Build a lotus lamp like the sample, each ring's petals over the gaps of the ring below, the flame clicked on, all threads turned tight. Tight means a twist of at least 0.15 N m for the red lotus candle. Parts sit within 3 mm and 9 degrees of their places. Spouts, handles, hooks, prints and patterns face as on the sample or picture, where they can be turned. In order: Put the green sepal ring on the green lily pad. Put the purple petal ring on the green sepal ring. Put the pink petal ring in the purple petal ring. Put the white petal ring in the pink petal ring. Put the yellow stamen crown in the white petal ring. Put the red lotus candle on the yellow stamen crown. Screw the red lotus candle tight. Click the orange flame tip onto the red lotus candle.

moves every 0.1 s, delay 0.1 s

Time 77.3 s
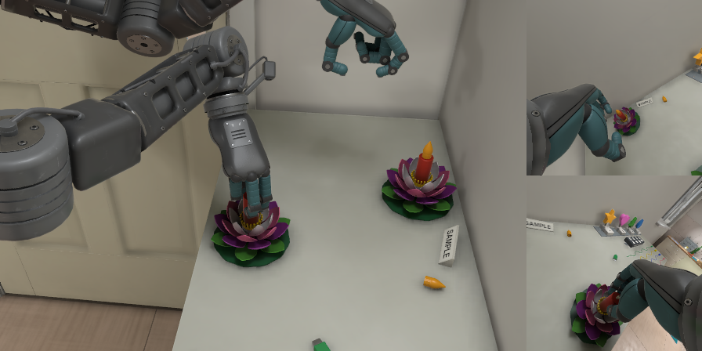C539 R495638399500600500527500404018t512529624i524562625m505563625r490542556e441580347 L536597422500600495401500511025t516481607i516425607m506457574r490460566e450598473

R499499500500490500500t501496500i500504500m500504500
R500499500500472500500m500503500
R500499499500456500500i500502500e500486460
R500499498500446500500i500501500m500502500r500500501
R499500499500444500500t501499500i500502500m500502500r500499505
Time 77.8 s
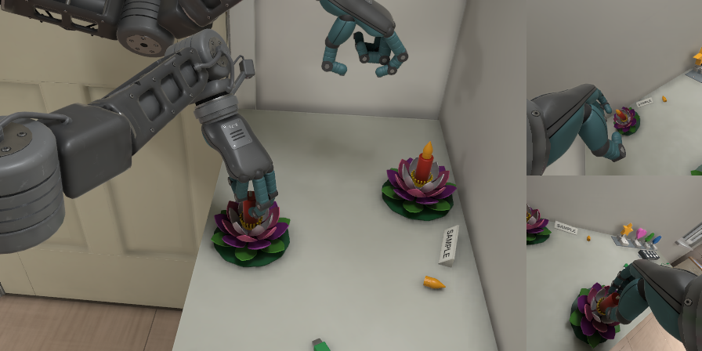C539 R495638399500600500572500431025t513526624i524566625m505566625r490542556e441575334 L535597422500600495401500511025t516481607i516425607m506457574r490460566e450598473

R499501500500443500500m501502500r500498506e490488448
R499500500501443501500t501499501i500502501r500498506
R500499499500443501500t501499501r500499505
R501500499501444501500i500501500e485497461
R501500500501448500500e488490471
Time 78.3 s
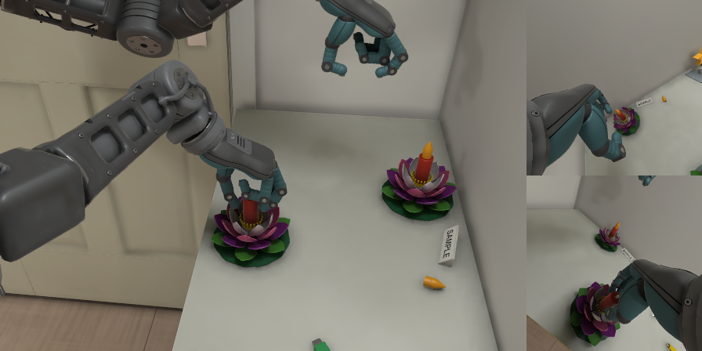C539 R494638399499600499598501522028t515525624i524569626m506568625r490540565e435572311 L535597422500600495401500511025t516481607i516425607m506457574r490460566e450598473

R501499500501455500500m500501501
R501499500501460500500e495495489
R502499500501463500500
R502500499501464500500
R501501499500464500500
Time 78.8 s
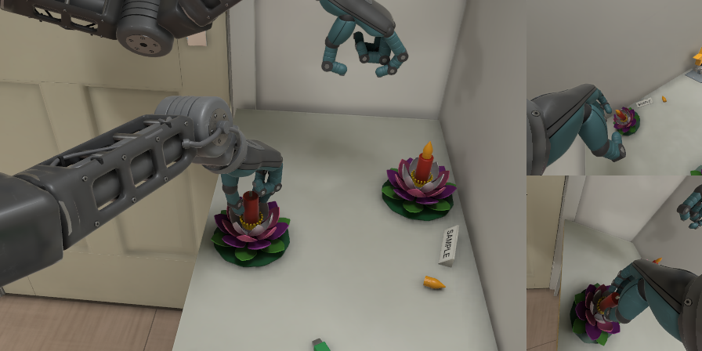C539 R495638399500600500560500580029t515525625i524569625m506569626r490540565e432571305 L536597422500600495401501511025t516481607i516425607m506457574r490460566e450598473

R501500500500462500500e503527509
R500500501500459500500e504539516
R500500501500458500500t500506500i500496501m500494500e505540524
R500501500500464500500i500490501
R501500500500473500500t500506500i500495500m500494500
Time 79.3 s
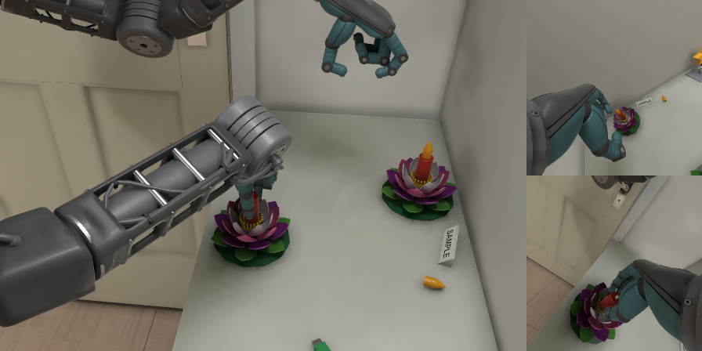C539 R495638399500600500498500600021t515529625i524565626m506565626r490540565e434586314 L535597422500600495401500511025t516481607i516425607m506457574r490460566e450598473

R501501500500485500500t500501499i500496499
Rt501509498i499495498m500496498
R500500500t501518494i498490497m499492496r500500498
Rt501519494r500500497
Ri499491497m500492497r500500497
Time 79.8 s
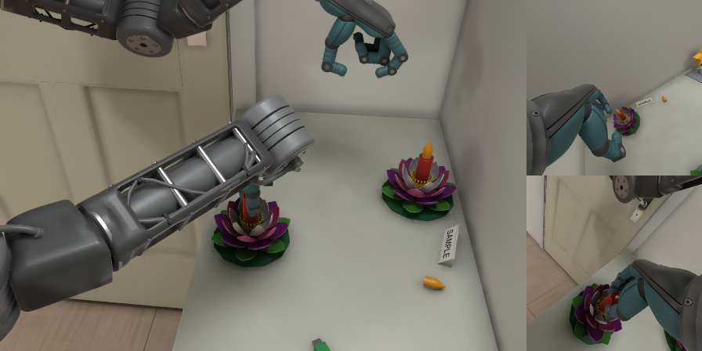C539 R495638399500600500485500599016t515531624i524562626m506562625r490540564e435586317 L535597422500600495401500511025t516481607i516425607m506457574r490460566e450598473

Rt501516495r500500497
Rr500500497
R500503499500506500500
R500506499500514500500r500501497
R500506499499526500500
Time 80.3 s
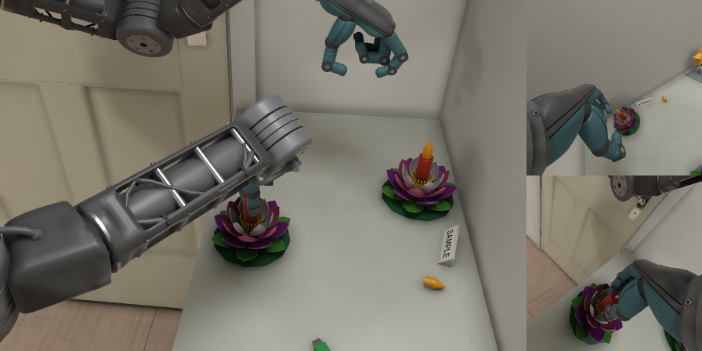C539 R495638399500600500494500600016t515531624i525562625m507562625r490540559e434586315 L536597422500600495401500511025t516481607i516425607m506457574r490460566e450598473

R500506499499536500500t502519494i498490497m499491497r500501498
R500506499500542500500t502522492i497489496m499490496r500501498e491486474
R499506499500542500500t502524491i497488496m499489495e493487480
R500506499500541500500r500501499e495493488
R500505499500541500500m500490496r500501499
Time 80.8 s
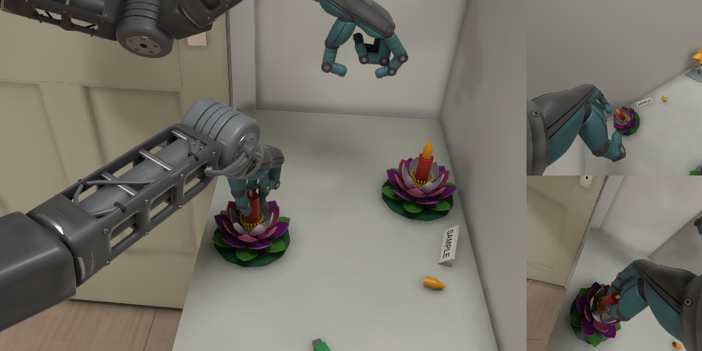C539 R495638399500600500561500579015t515531624i524561625m506561625r490542556e431582305 L535597422500600495401500511025t516481607i516425607m506457574r490460566e450598473

R500505499500542500500r500501499
R500506499499543500500
R500506499499546500500
R499506499499552500500
R500506499499558500500e514508536
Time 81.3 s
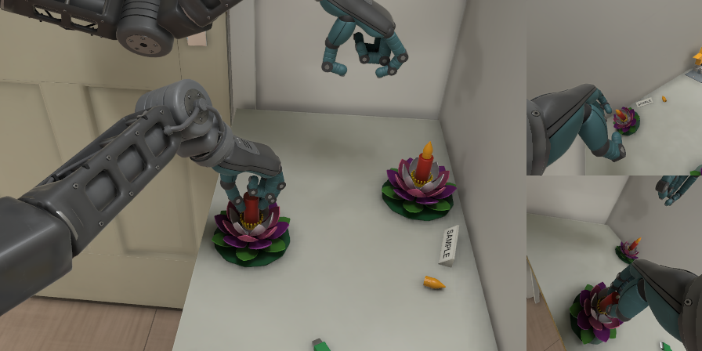C539 R495638399499600500598501521015t514531624i524561625m506562625r490543556e433583310 L536597422500600495401500511025t516481607i516425607m506457574r490460566e450598473

R500505499499561500500e515508545
R500505499499561500500e514509552
R499505499499561500500e510512554
R499505499499560500500t505524492e507510556
R499506499499560500500e506496556
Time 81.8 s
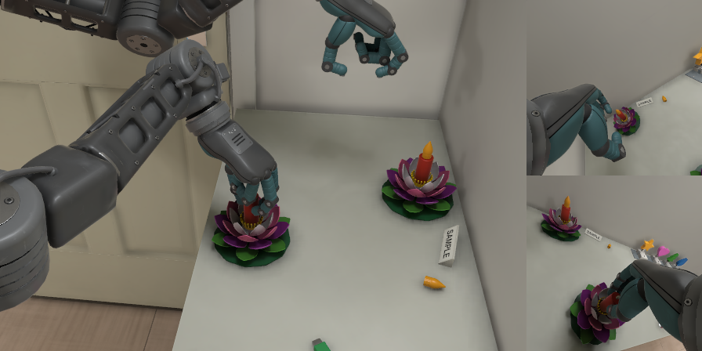C539 R495638400500600501569501427015t513531624i524561625m506562625r490543556e439586334 L536597422500600495401500511025t516481607i516425607m506457574r490460566e450598473

R499504499499551500500t503514496i499494498m500494498e505486548
R499501499499533500500t500501500i500499500m500499500e503487531
R498499499499512500500t500498500i500502500m500502500
R499498499499494500500t500496500i500504500m500504500
R499498500500478500500t501495500i500507500m500506500r500499502e502488481
